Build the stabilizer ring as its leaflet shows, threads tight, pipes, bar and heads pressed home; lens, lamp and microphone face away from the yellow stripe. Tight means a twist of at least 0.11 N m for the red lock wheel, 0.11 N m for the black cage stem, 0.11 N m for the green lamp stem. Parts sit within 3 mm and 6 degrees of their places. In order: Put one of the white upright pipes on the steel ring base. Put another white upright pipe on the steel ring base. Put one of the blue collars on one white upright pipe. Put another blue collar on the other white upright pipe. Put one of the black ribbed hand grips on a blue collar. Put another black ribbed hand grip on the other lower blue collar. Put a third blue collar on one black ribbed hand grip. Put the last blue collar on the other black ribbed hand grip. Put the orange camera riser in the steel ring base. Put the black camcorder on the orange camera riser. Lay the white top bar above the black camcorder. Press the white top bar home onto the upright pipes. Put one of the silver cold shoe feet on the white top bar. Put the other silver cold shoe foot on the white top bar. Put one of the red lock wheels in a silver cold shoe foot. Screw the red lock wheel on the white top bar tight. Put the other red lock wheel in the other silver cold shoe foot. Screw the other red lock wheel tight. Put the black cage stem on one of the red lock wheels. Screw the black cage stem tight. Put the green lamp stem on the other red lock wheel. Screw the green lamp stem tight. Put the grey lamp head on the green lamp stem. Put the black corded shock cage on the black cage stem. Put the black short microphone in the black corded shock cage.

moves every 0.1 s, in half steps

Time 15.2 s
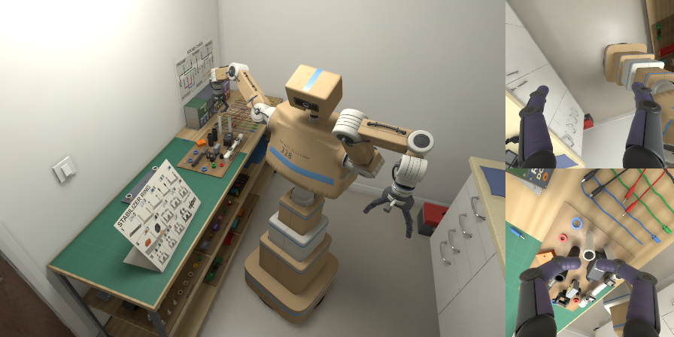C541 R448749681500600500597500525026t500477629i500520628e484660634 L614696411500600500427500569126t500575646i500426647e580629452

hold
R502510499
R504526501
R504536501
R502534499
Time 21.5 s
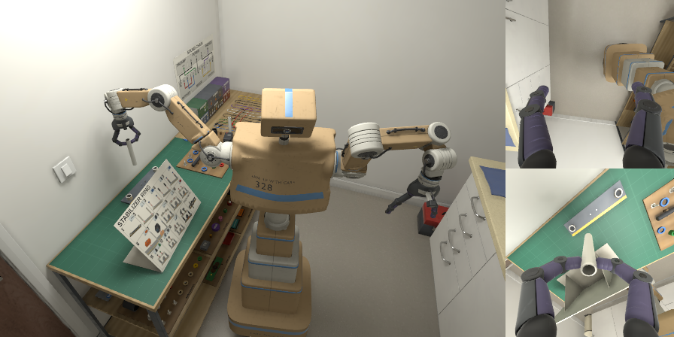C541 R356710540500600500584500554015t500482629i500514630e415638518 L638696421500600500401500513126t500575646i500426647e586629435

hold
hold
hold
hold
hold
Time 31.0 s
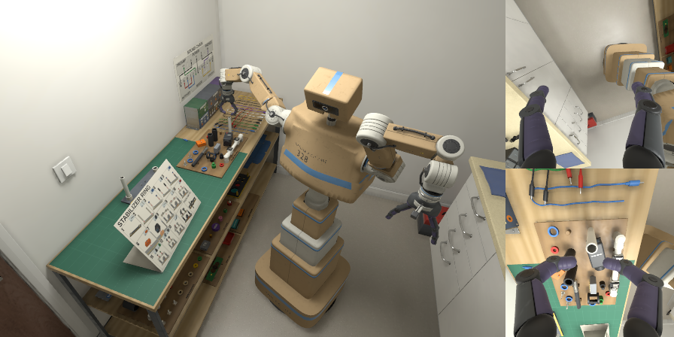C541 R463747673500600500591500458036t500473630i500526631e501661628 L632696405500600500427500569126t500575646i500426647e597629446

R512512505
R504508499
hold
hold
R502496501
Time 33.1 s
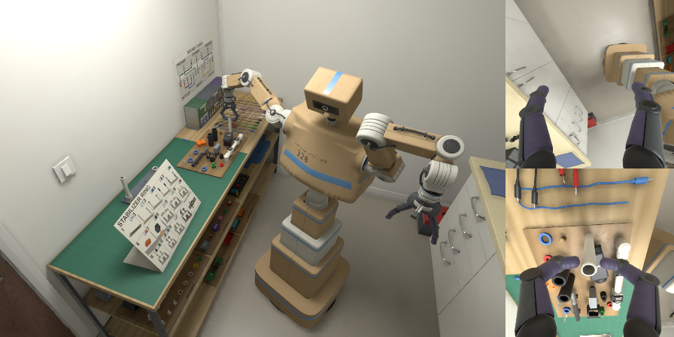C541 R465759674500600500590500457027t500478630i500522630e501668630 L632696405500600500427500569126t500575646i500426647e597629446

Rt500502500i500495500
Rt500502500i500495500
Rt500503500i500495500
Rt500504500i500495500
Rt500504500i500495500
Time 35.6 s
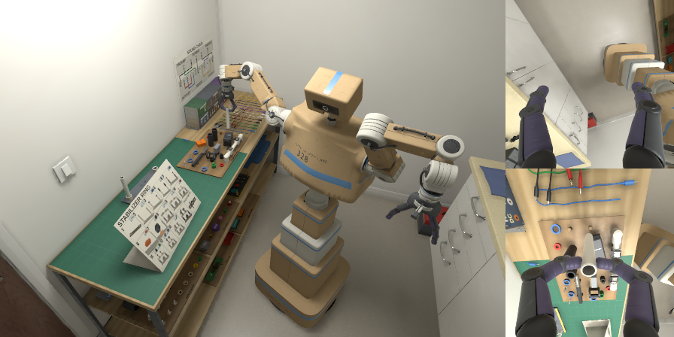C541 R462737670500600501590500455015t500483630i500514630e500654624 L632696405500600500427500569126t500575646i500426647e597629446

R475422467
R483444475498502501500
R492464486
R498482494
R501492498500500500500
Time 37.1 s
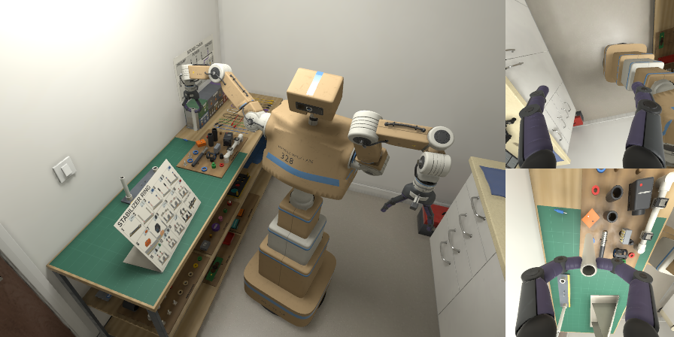C541 R415725641500600500595500470015t500483629i500514630e458648599 L632696416500600500417500555126t500575646i500426647e590629450

B536458570
B533462563
B527468553
B519477538
B510488520
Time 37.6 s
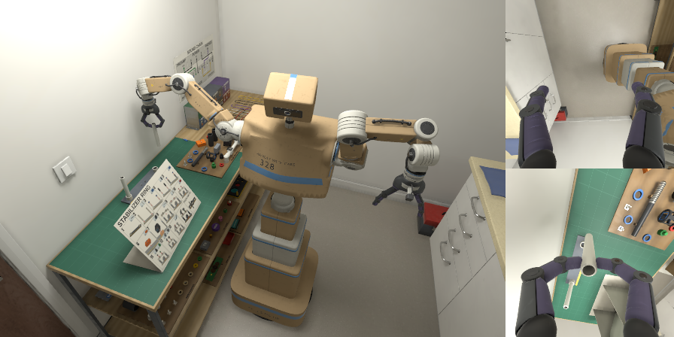C541 R366725597500600500600500493015t500483629i500514630e423648571 L629696427500600500406500535126t500575646i500426647e582629452

hold
hold
hold
hold
hold
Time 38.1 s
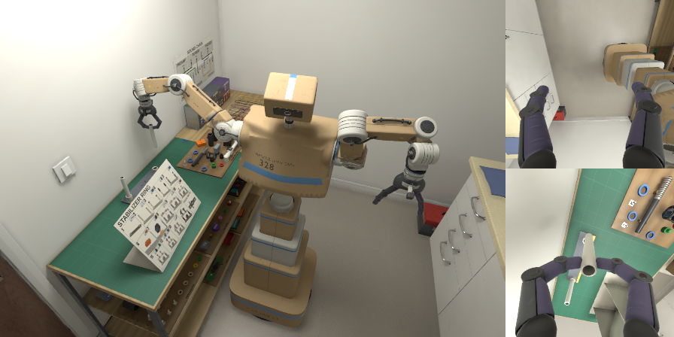C541 R365725595500600500600500494015t500483629i500514630e420648569 L629696429500600500406500533126t500575646i500426647e581629452

R502498499
hold
hold
hold
hold
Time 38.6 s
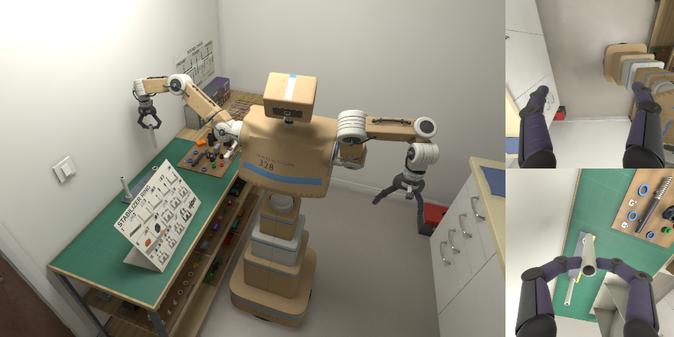C541 R365725595500600500600500494015t500483629i500514630e421648569 L629696428500600500406500533126t500575646i500426647e581629452

R500512492
R497530482500502500500
R491558467498504501500
R488580454498504501500
R485584452498504501500
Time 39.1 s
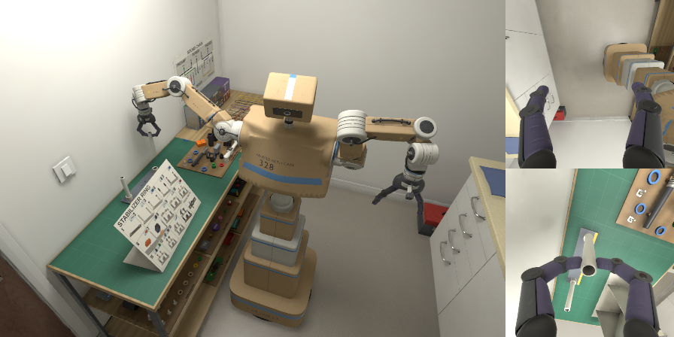C541 R363734590500600499600500492015t500483629i500514630e418652571 L629696428500600500406500534126t500575646i500426647e581629452

R490572461
R496552476500502500500
R499532490
R502514499
R502502501
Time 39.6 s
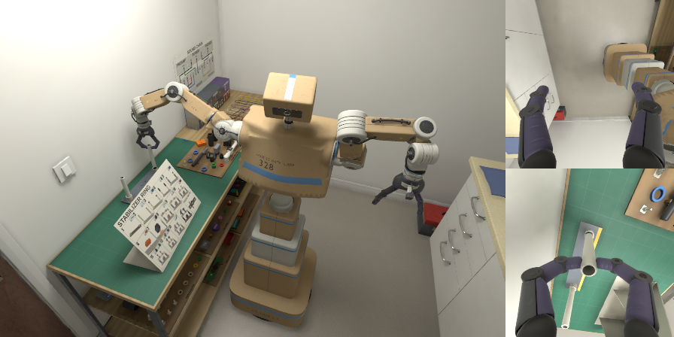C541 R361749583501600499600499490015t500483629i500514630e415659572 L629696428500600500406500534126t500575646i500426647e581629452

hold
hold
hold
R504504501
R504514501
R504516501
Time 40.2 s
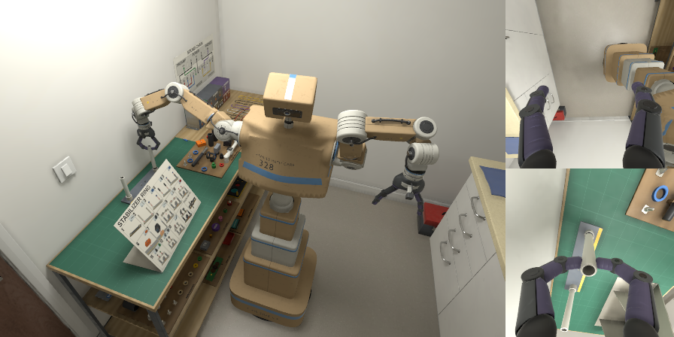C541 R361751583500600499600500490015t500483629i500514630e415660572 L629696428500600500406500534126t500575646i500426647e581629452

R505512503
R504514501
R502518501
R502518501
R502518501
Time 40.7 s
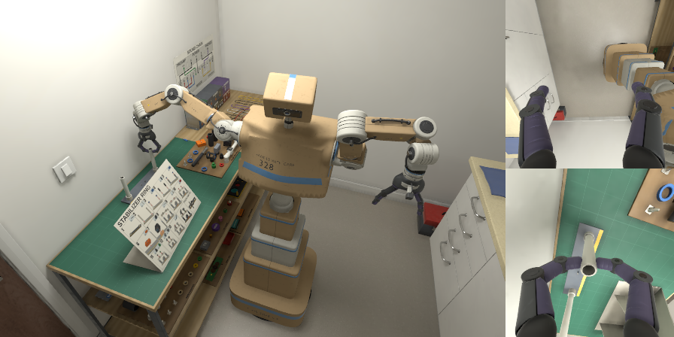C541 R361756583500600499600499490015t500483629i500514630e414663573 L629696428500600500406500534126t500575646i500426647e581629452

R502516499
R502514501
R504514501
R502518501
hold
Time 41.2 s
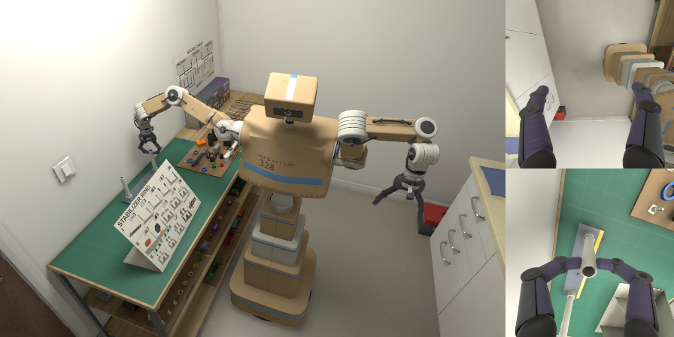C541 R361758583500600499600500490016t500483628i500515629e414665573 L630696428500600500406500533126t500575646i500426647e581629452

hold
R502506501
R502500501
R501494502
R502488501
hold
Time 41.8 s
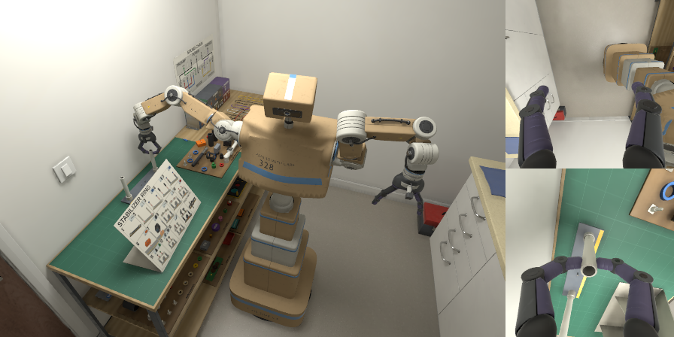C541 R361758582501600499600499491015t500483629i500515630e414664573 L629696428500600500406500534126t500575646i500426647e581629452

R503490503
Ri500478486
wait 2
Rt500510494i500483490
Rt500503498i500494497
Rt500499500i500501500
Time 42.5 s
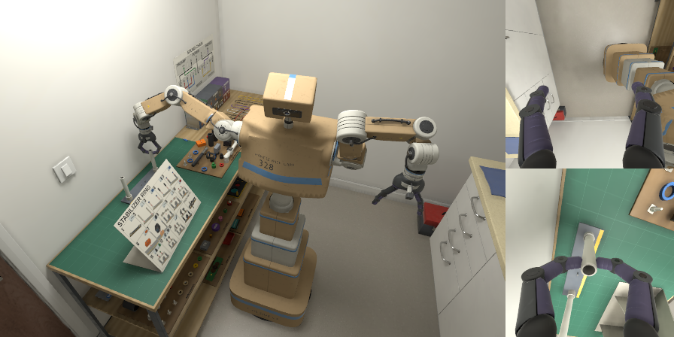C541 R361758583500600499600499490016t500482630i500515631e414664573 L629696428500600500406500534126t500575646i500426647e581629452

Rt500497500i500503500
Rt500495500i500505500
Rt500489501i500511499
Rt500493500
Ri500507500
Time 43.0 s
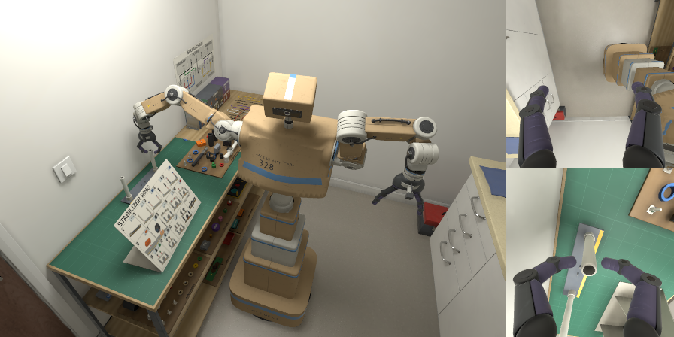C541 R361757583500600499600500490036t500473631i500525630e414663573 L629696428500600500406500534126t500575646i500426647e581629452

Rt500500499i500502500
hold
R504494499
R501482496498504501500
R496468486496512501500
R482460455488534503500
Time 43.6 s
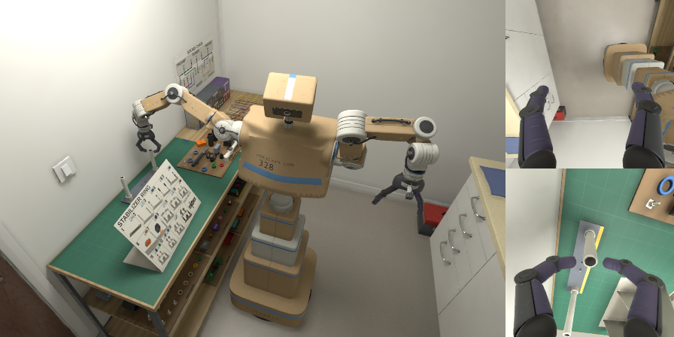C541 R360753580500600497599500484037t500473630i500526631e414662573 L629696428500600500406500534126t500575646i500426647e581629452

R469458421483558505500
R460460403479570507500
R462462402478572510500
R466466410481566513500
R473470427485556512500
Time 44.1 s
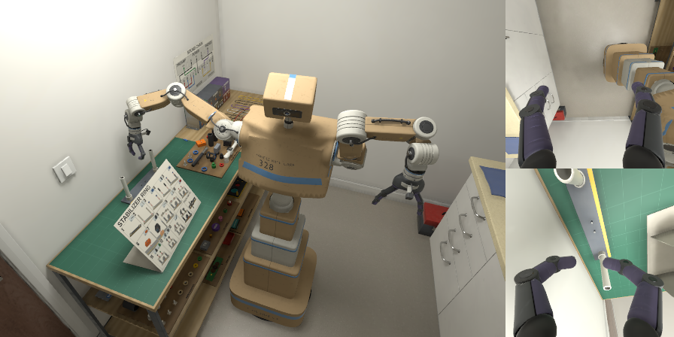C541 R350744556485598485573500432037t500473630i500526631e415663574 L629696428500600500406500534126t500575646i500426647e581629452

R481478449490538509500
R489484468493524506500
R496492485
hold
hold
hold
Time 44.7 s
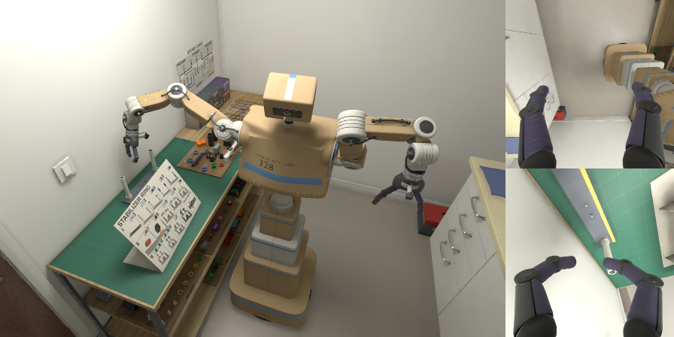C541 R347742550480597484562500421037t500473630i500526631e415664574 L629696428500600500406500534126t500575646i500426647e581629452

B500500495
B501501481
B502501463
B503502449
R502496501 B504502444
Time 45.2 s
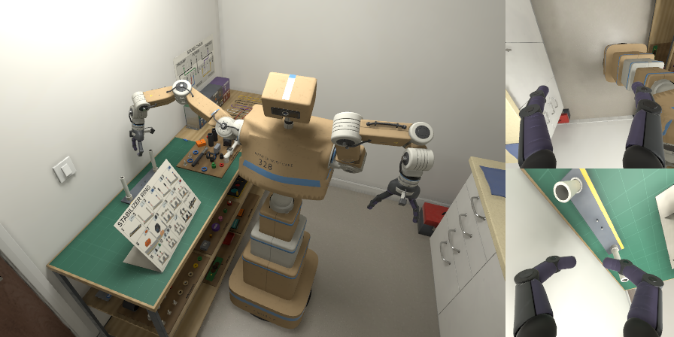C541 R350742564478597485556500417037t500473630i500526631e421664585 L622696422500600500408500540126t500575646i500426647e575629448

B503502447
B502501458
B501501478
hold
hold
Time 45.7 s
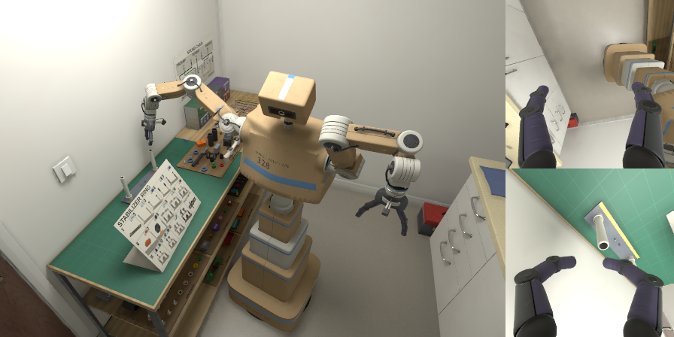C541 R358742588477596488544500410037t500473630i500526631e430664598 L609696410500600500415500552126t500575646i500426647e567629443

hold
hold
R492508486499512504500
R481522468498526509500
R464544439495548514500
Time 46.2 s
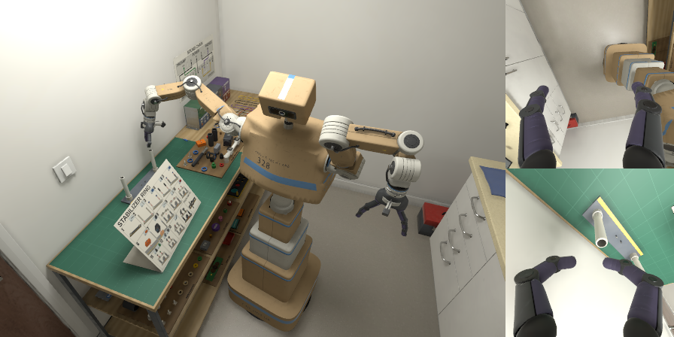C541 R356744585473596490537500407037t500473630i500526631e429666598 L609696410500600500415500552126t500575646i500426647e567629443

R450558418495564520500
R440566406498572523500
R440570406500572525500
R450586418502564522500
R460602434503550518500
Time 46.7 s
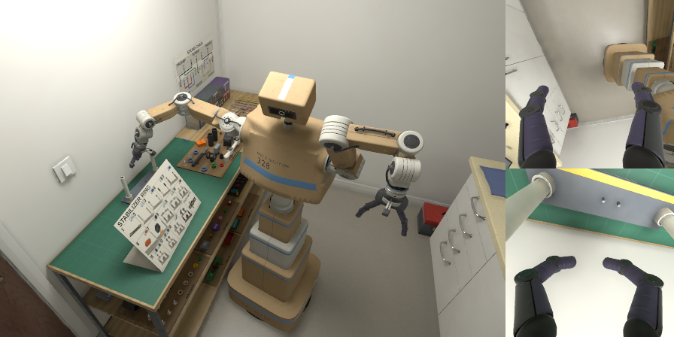C541 R341763563456589509479500402037t500473630i500526631e415684585 L609696410500600500415500552126t500575646i500426647e567629443

R478606464503530512500
R494600485
R502574499501504504500
R505544503
R505520503
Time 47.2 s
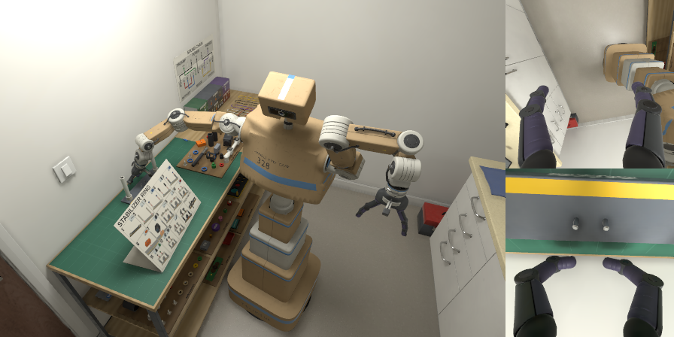C541 R338785559453587517465500406037t500473630i500526631e411698574 L609696410500600500415500552126t500575646i500426647e567629443

R502504501
hold
hold
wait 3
R503496503
hold
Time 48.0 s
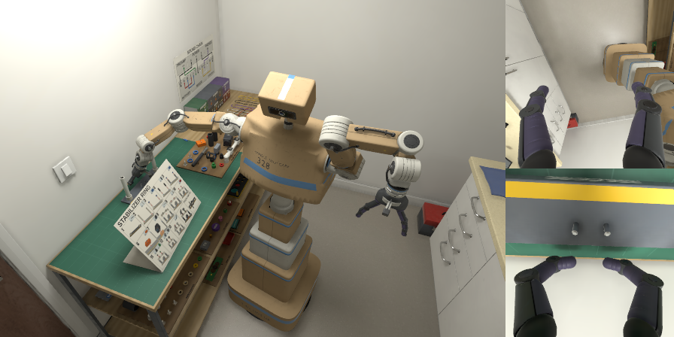C541 R338786559453587517466500406037t500473630i500526631e411698574 L609696410500600500415500552126t500575646i500426647e567629443

hold
hold
R502506501
R504518501
R504524499
R504520499
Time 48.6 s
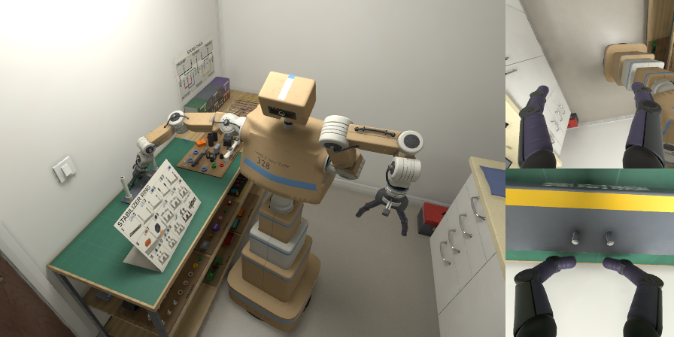C541 R338790559453587517466500406037t500473630i500526631e411700573 L609696410500600500415500552126t500575646i500426647e567629443

R508508500
R515500496
R519496495
R521498493
R525500492t500501500
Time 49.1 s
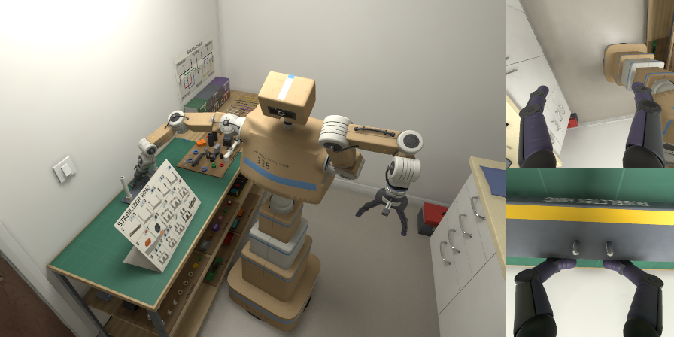C541 R340791559452586517466500406036t500473630i500526631e411700574 L608696410500600500415500552126t500575646i500426647e567629443

R530502488
R532502488
R534502487
R534502487
R529504486i500499499
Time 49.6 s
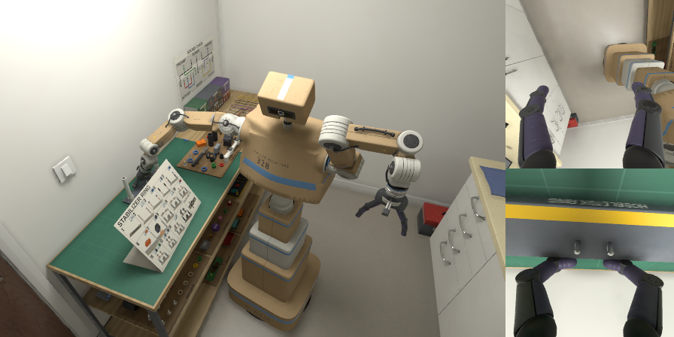C541 R343790558452586517465500406037t500473630i500527631e411698576 L608696410500600500415500552126t500575646i500426647e567629443

R524504488
hold
R509500496i500499499
R501498498
R499498498
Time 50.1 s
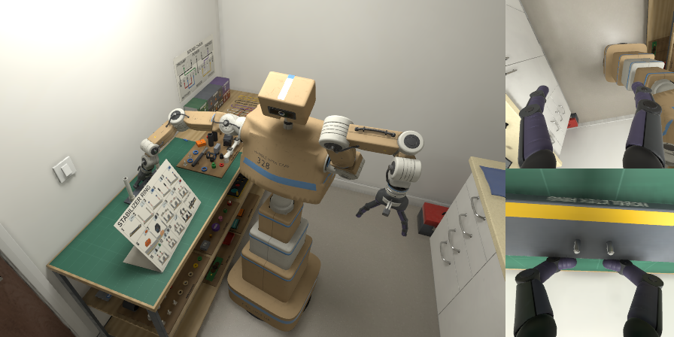C541 R345790557453587517465500406036t500473630i500526631e412698576 L609696410500600500415500552126t500575646i500426647e567629443

Ri500499499
hold
hold
hold
R502482499t500495500i500505500
R502462499t500494500i500506500
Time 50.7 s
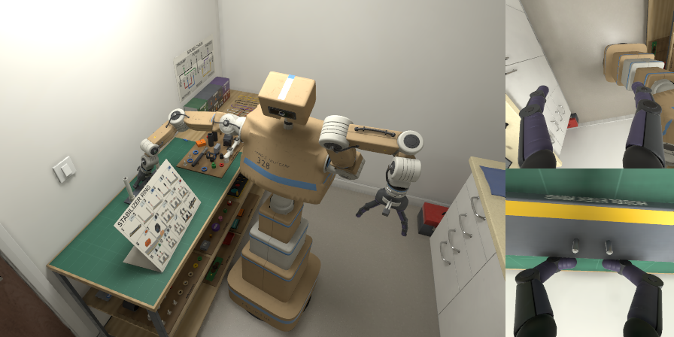C541 R344790556453587517466500406036t500473630i500526630e411698576 L609696410500600500415500552126t500575646i500426647e567629443

R502430501t500495500
R503402503t500499500i500503501
R502380501i500501501
R502376501
R503408503
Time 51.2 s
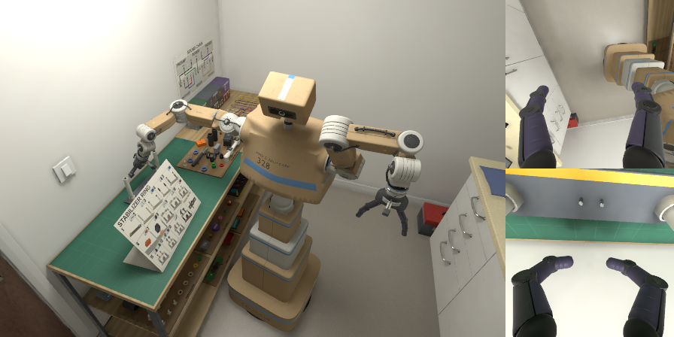C541 R344769556453586516466499406046t500469630i500531631e413688581 L609696410500600500415500552126t500575646i500426647e567629443

R503448503
R502474501
R502478499
R502478501
R502476501
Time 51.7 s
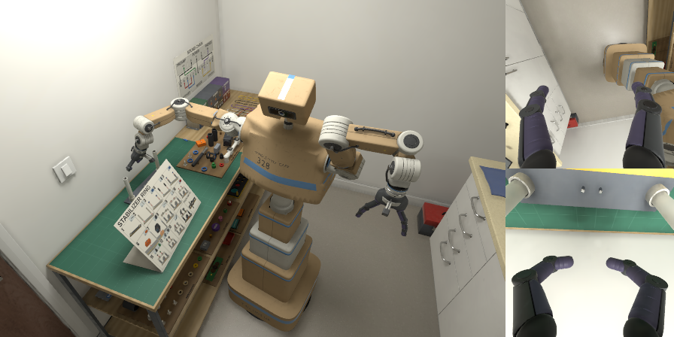C541 R344757557453587517466499406045t500469630i500531631e414686582 L609696410500600500415500552126t500575646i500426647e567629443

R502476501
R502478501
R502478501
R504478501
R504478501
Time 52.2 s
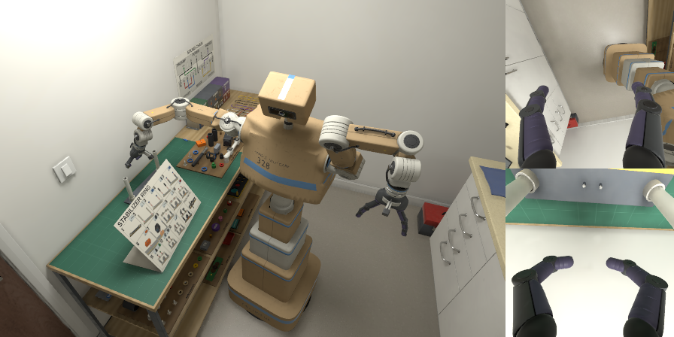C541 R344753557453587517466499406045t500469630i500531631e414686582 L609696410500600500415500552126t500575646i500426647e567629443

R502478501
R502476501
R505472503e499498498
R505460503500498500500e501462498 Le498500499
R504450501500496500500e503444497
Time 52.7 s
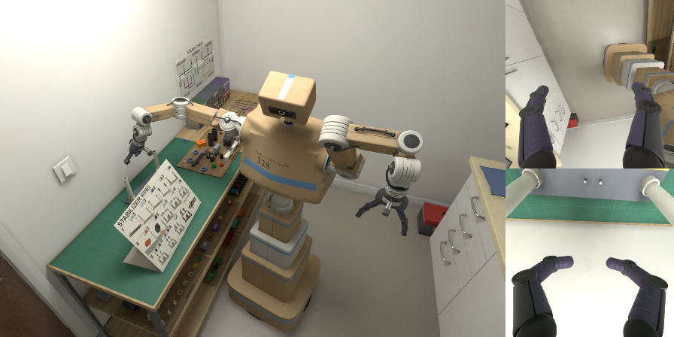C541 R345747558453587516465499406045t500469630i500531631e414684583 L609696410500600500415500552126t500575646i500426647e566629443

R505440497502494499500e507432496
R506426490e505426488
R509438494500490500500e510442497
R513464511499480498500e523466525
R521484524499470498500e536466542
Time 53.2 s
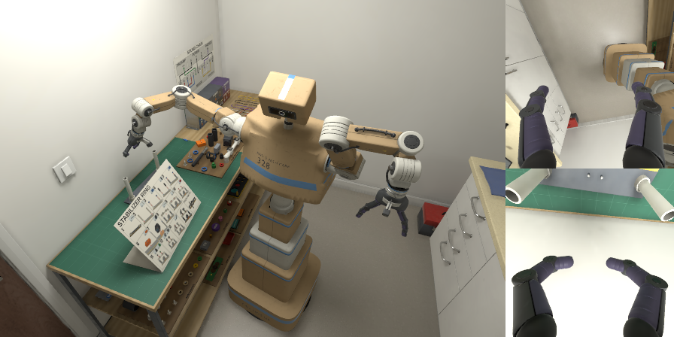C541 R345735557452587515471500404045t500469630i500531631e417670584 L609696410500600500415500552126t500575646i500426647e566629443

R526494530499466498500e543464547
R528494530499466496500e544466542
R528494528499466496500
R534504535498452494500
R549524553500426494500
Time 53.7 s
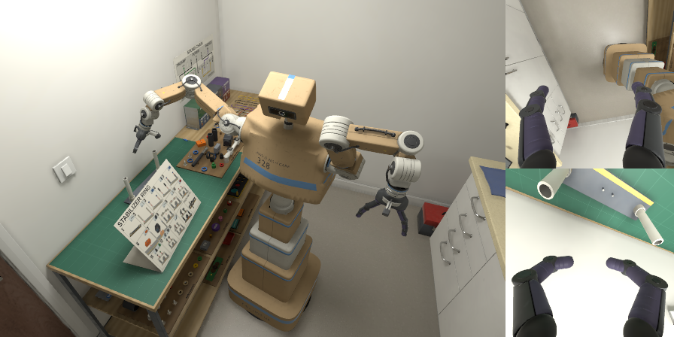C541 R352734565453588497507500400045t500469630i500531631e429662596 L609696410500600500415500552126t500575646i500426647e567629443

R563540568502406491500
R570548577502396491500
R567548576504396493500
R566548572505396495500
R566548570507394496500
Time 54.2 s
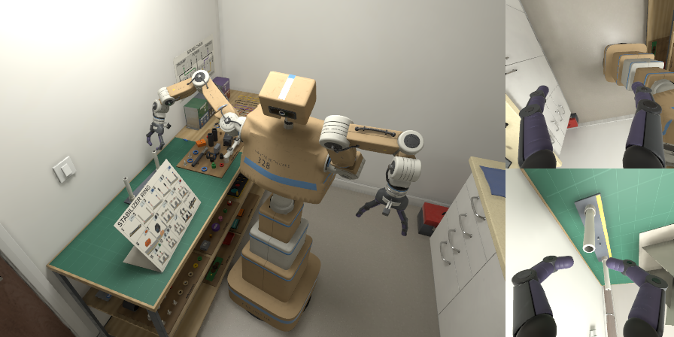C541 R369747582477592467581500442045t500469630i500531631e440661604 L609696410500600500415500552126t500575646i500426647e567629443

R566548570510394497500
R568548571510394499500
R568548569510396499500
R568548569509396502500
R567550567509396504500
